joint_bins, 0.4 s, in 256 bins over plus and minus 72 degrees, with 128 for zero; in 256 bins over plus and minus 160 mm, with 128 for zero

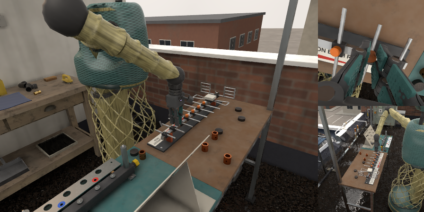R joints 116 54 37 131 -99 -57 83, 529 -259 123, 0 0 -100, -18 -98 0, 13. Torso joints 809. Base. Camera 888 -1019 616, -46 77 -44, 87 49 -5

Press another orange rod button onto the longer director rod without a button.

128 128 128 129 127 128 129 17 128 128 128 128
